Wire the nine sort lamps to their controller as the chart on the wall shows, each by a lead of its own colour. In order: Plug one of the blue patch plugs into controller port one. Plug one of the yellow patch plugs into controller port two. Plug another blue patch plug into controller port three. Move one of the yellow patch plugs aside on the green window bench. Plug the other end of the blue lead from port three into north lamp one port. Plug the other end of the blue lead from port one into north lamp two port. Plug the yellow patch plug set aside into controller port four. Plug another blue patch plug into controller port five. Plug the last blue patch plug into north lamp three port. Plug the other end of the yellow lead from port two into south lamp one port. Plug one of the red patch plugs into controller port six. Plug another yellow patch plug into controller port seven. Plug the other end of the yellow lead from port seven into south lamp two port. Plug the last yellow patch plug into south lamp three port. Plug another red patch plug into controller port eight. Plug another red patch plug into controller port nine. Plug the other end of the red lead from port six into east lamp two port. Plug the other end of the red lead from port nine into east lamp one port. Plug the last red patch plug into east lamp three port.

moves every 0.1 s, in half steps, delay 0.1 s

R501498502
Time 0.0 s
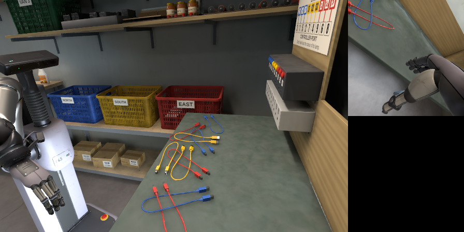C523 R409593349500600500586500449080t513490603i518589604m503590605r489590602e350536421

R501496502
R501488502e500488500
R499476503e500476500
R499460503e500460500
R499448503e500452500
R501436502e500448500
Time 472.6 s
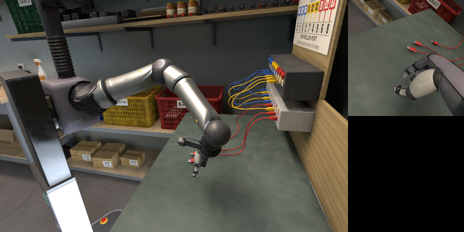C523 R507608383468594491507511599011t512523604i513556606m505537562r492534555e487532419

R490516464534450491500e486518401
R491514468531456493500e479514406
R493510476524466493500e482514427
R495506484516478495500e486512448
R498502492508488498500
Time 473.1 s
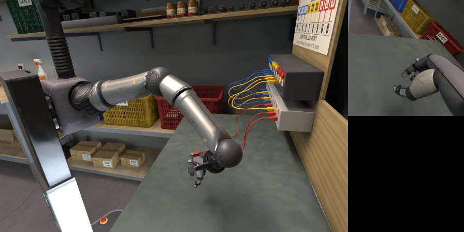C523 R506612377474597503477491597011t512523604i513556606m505537562r492534555e484535401

R498500497
hold
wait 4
R500500504
hold
hold
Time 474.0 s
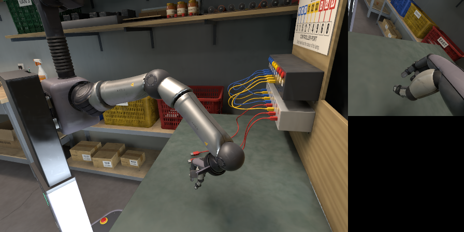C523 R506612376474597504475490596011t512523604i513556606m505537562r492534555e483536400

hold
hold
B502501500
B509504500
B519507501
B530511502
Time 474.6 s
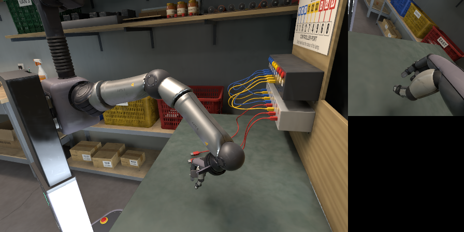C523 R506612378474597504475489596011t512523604i513556606m505537562r492534555e485536404

B539515502
B548519502
B554521503
B559523504
B563524504
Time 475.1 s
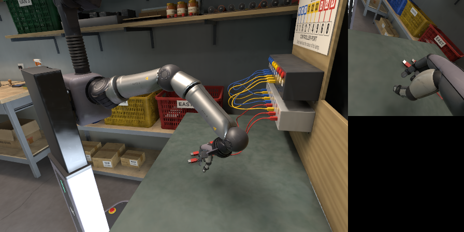C523 R518612402474597503474490596011t512523604i513556606m505537562r492534555e497536429

B565525503
B565525503
B564525504
B561524504
B556522503
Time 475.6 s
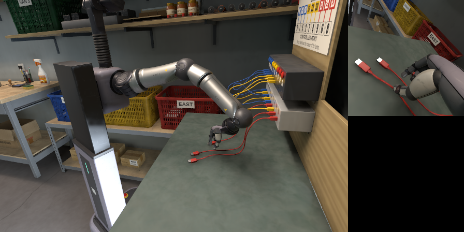C523 R534612437474597503472490596011t512523604i513556606m505537562r492534555e512536463

B549519503
B541516502
B532512502
B523508501
B513504501
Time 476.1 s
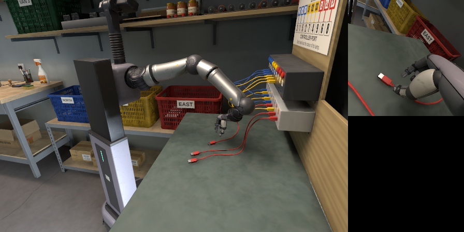C523 R544612460474596502472490595011t512523604i513556606m505537562r492534555e521536483

hold
hold
hold
hold
hold
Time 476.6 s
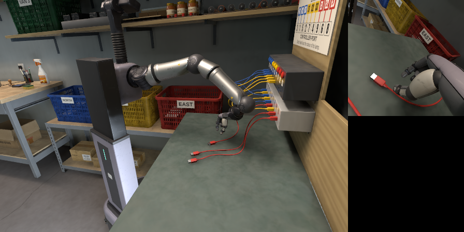C523 R545612461474597503472490595011t512523604i513556606m505537562r492534555e522536484

hold
hold
R494506501499500503500t501496500i500503500
R492516502497500506500e499512491
R486532504494498513500t500497500e498520485
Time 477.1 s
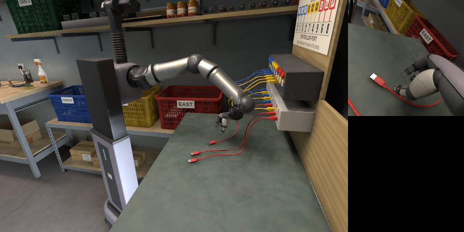C523 R545613462473596503472490595013t513522604i513557606m505537562r492534555e522536484

R480546502491498519500
R476554503489498521500
R476554503491498519500
R480548502
R485538502497500506500
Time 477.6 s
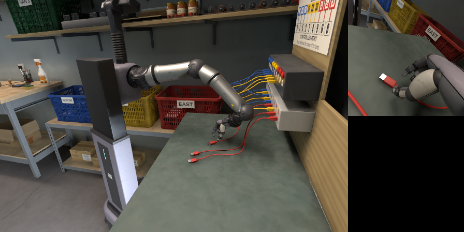C523 R540623462461592496471492595015t512520604i513559606m505537562r492534555e522544482

R489526502
R494516501498500501500
R496508500
hold
hold
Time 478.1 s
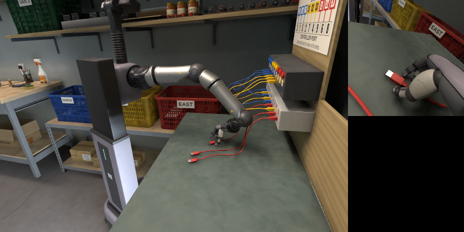C523 R539627462459591495471493596015t513520604i513559606m505537562r492534555e522546481

R496504500t500503501i500495500
Rt500509501i500494500
Rt500507501i500494500
Ri500494500
Rt499504499i500496499
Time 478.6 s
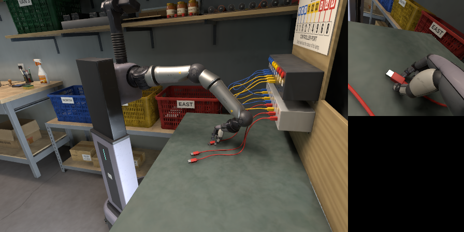C523 R539627461459591494471493596006t514526605i513553606m505537562r492534555e522546481

R497496502t500514496i502487496m500500499r500500499
R497476502t501523491i504479491m500500497r500500497
R498452504t502527488i505475488
R498438504t501519492i503481492m500500497
R498442504t500511496i502489496m500500497r500500498
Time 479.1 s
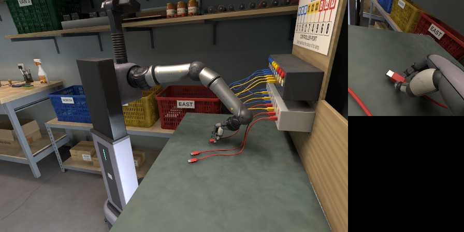C523 R539621462459591495471493596002t514529604i513551605m505537559r492534553e522541483

R497460502t500510497r500500498
Rm500500497r500500498
Rr500500498
hold
Rm500500498r500501498
hold
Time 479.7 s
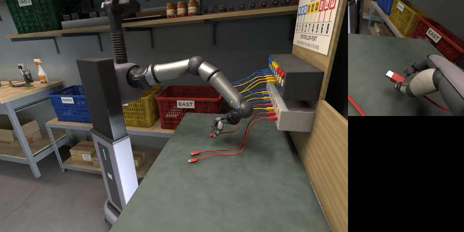C523 R539617462459591495472492596003t514528605i513550605m505537555r492534549e522538484

R500496500500504500500
R500494500501508502500m500501498r500501498
R502486499500518504500
R502478499500530507500
R502470496499544510500
R503464494500556512500
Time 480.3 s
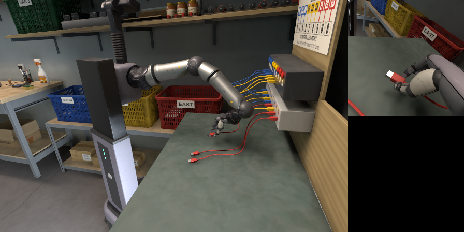C523 R539614461456590500483492598004t514528605i513550605m505538553r492535547e521537482

R503460494498562513500e492488486
R503458494499566514500e492486491
R503458494498566515500
R503458494498566515500t502512496i502490497r500501500
R503458494498566515500
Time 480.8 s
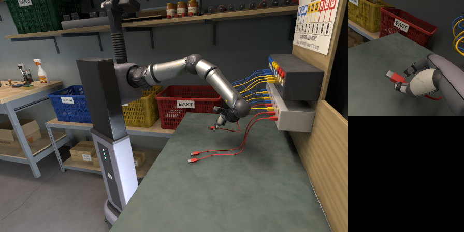C523 R540606461452585521530494595004t513528605i513550605m505538553r492536547e519534480

R503456494498566515500
R503456494496566514500
R501456495496564514500e485454506
R501456495496564514500
R501456495496564514500
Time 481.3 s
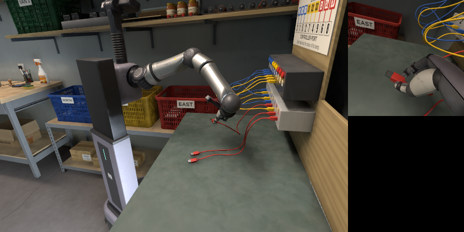C523 R541597460458581541571501571003t514529604i514551606m505538553r492536547e517525481

R501456495495566515500
R502454496495566515500
R501454497494566513500
R500452496494566510500t502510497i501488496
R500452496494566510500e494464552
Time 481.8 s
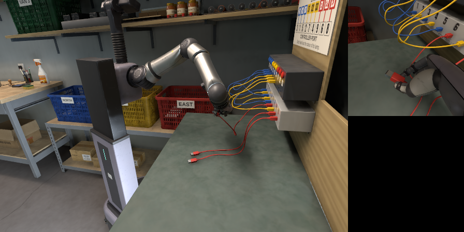C523 R542588459474579555595511529003t514529604i514551606m505538553r492536547e515515489

R499452494494566510500
R497452495493566509500
R497452495492566507500
R494450494492566507500
R494450494493566504500e491482575
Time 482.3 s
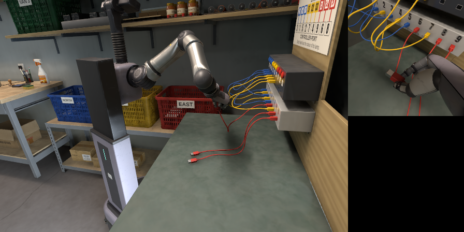C523 R543578457497581558597518481003t515528604i513551605m505538553r492536547e512508502

R494450494492566502500
R495450496493566500500
R494448494493566500500
R494448497494566497500e488506586
R492448495494566497500e491516587
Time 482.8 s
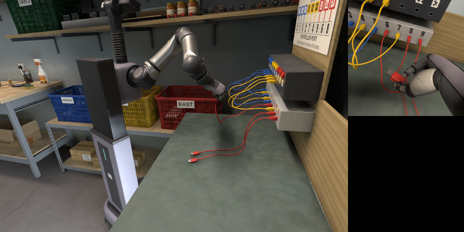C523 R543567455523584550576517437003t516528604i513551605m505538553r492536547e510506519

R495450496494566494500
R495450496493566492500t499510497
R495450496494566490500
R495448499494566490500e490542581
R495448499496566489500t500510497e493550574
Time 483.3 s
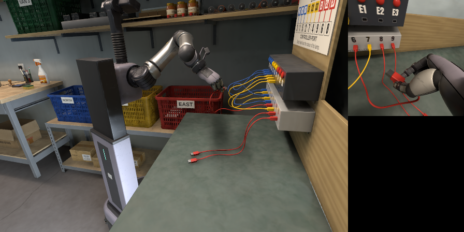C523 R543557453546584529538511408003t515528604i513551605m505538553r492536547e507512537

R502452496496562489500t501512496i502487495e499554561
R512458493497556488500t501515495i502484494e503550545
R532468488498544489500t501517494i503482493e513544522
R555480479498532492500t501515495i503484494e523538500
R579490472499520494500t500513496i502487495e533532478
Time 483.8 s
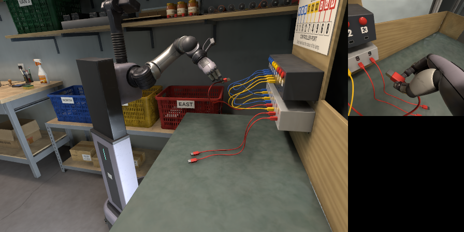C523 R546548451560580505499507400003t515529604i513551605m505538553r492536547e508522546

R601500466t500515495i502484494e540526458
R609508464t501517494i503482493e542524449
R610514465500502500500t501519493i504481492
R601522470t501521492i504479491
R591530476t501521491i502478490
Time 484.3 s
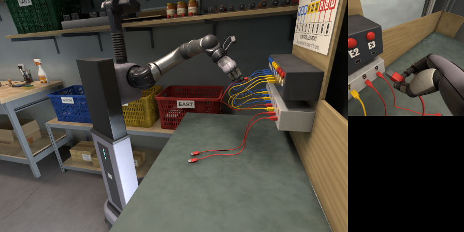C523 R567549444561579500492507401003t514529604i519550606m505538553r492536547e517527536

R574536484t503520492
R558538489t506519493i501480491
R544534495t506518493i503481492e517528478
R528524497t504513496i502487496
R518514499t501507498i499492498
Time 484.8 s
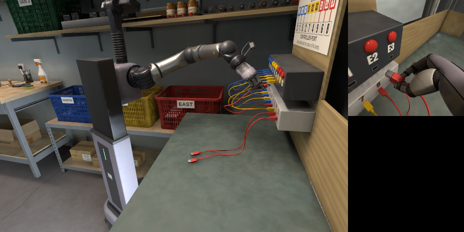C523 R582557440561579500492507401003t516529605i515551605m505538553r492536547e521532530

Ri500492497
Rt499506498i501492497
Rt499505499i501493498m500500501r500499501
Rt498506498i501493498
Rt499509497i501491497
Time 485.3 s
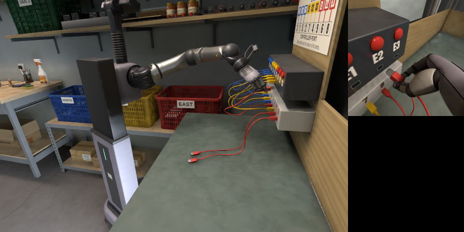C523 R584558440561579500492507401004t516528605i513551605m505538553r492536547e522533529

hold
Rr500501499
Ri502490496m500500499
R497498499t500510497i502488496
Rt500511497
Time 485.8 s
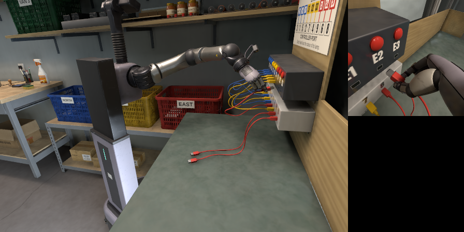C523 R584558440561579500492507401004t515528604i513551605m505538553r492536547e522533529

Rt500512496i502487496
hold
hold
R504498500494496501500t500511497i502488496
R512498500489494504500t499510497
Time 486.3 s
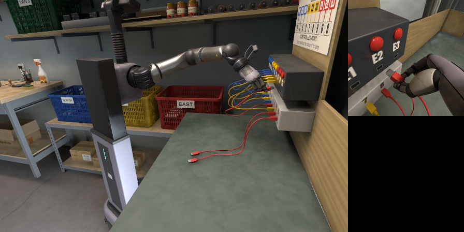C523 R584558440561579500492507401003t515528604i513551605m506538553r492536547e522533529

R519498500483490507500i502489496
R521498499482490508500t499510497
R518498499t500509497i502490496
R511498498
R505496497
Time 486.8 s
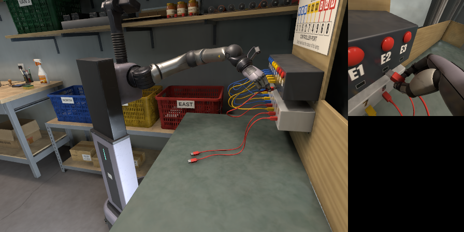C523 R587558439558582496498496400004t515528605i513551605m506538553r492536547e522535528

R501496497t500512496i502488496
R500496496t500513496
R498498497
R500498496i501487495
R502498499500502500500
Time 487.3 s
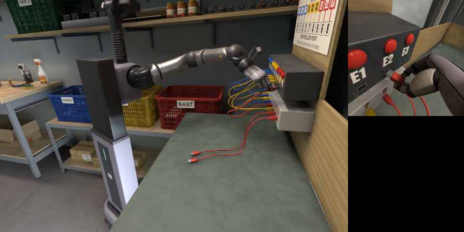C523 R588558438558582496498496400003t515528604i514551605m506538553r492536547e523535527

R502494503499512498500
R502490511499524498500
R502486515500534500500
R503486517500536500500e507540500
R503488512498530501500t501514495i502486495
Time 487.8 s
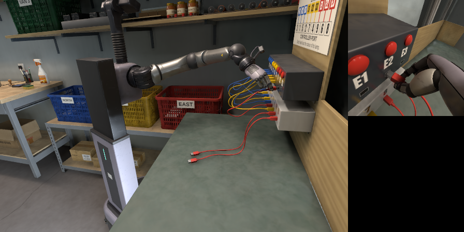C523 R589557440557581488484496401003t514528604i513551605m506538553r492536547e523540528

Rt502517494i503483493
R502496503500508500500t502519493i504481492
Rt502522491i504478490
Rt503524490i505476489
Rt503526488i505474487
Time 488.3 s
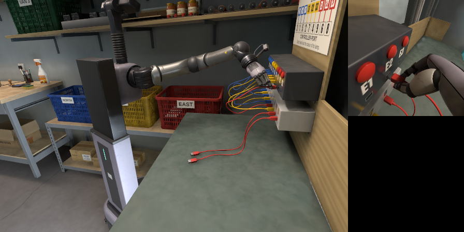C523 R589556440555582481473496404003t514529604i513551605m506538553r492536547e524543527

hold
Rt503524489i505475488
Rt504533482i507467480
Rt505535480i508465478
Rt505535479i508464477
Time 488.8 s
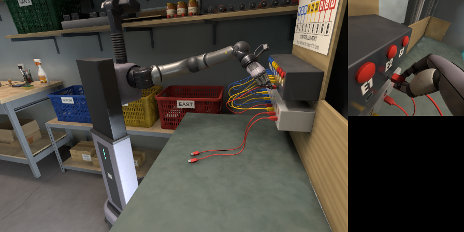C523 R589556440555582481473496404002t514530604i513550605m506538553r492536547e524543527

Ri508465477
R501498502t505534481i508465478
Rt505533481i508466479
R503498501t504532482i507466480
R507500500t504531483i507468481
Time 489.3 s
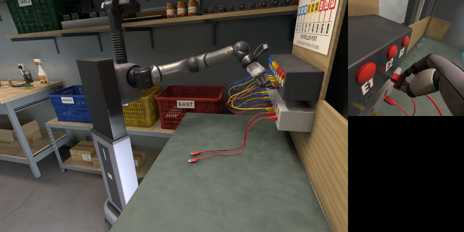C523 R589556440555582482474496404002t515530604i513550605m506538553r492536547e524543527

R509500499
R511500498t504530485i507469483
R511500498t504529485
Rt504528486
Ri506470484
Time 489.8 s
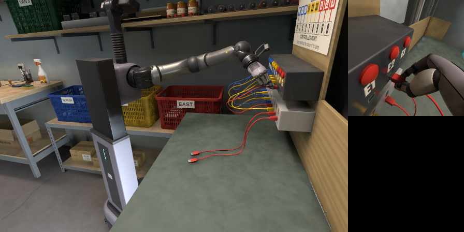C523 R591556440555582481473496404002t514530604i513551605m506538553r492536547e524543526

hold
hold
R506502503t506533482i508465478
R508502502t506534480i509464476
R514502504
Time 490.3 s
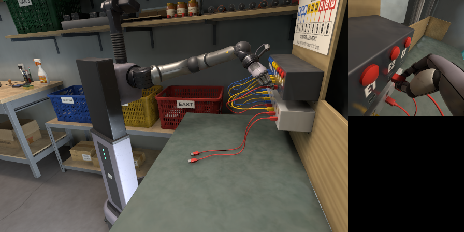C523 R591556440555582481473496404001t514530604i513551605m506538553r492536547e524543526

R517502501
R522502501
R526504501
R529504502
R529506502
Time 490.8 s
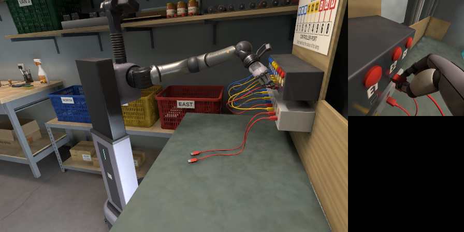C523 R592556440554582481473496404001t511531604i513551605m506538553r492536547e525543524

Rt507535479i508463477
hold
hold
hold
hold
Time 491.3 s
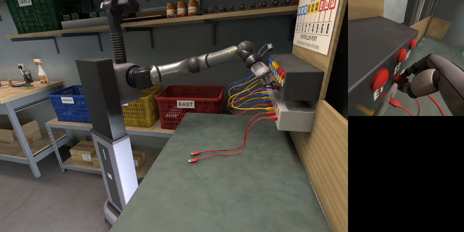C523 R593556440555582481472496404001t508532603i513552605m506538553r492536547e525543523

R514504504t507527487i506470485
R511504503t503510497i502489497
R508502502t500499500i500501500
R502502503t500498500i500502500
R495498503t501497500i500503500
R484492505t500496500i500503500
R467480508
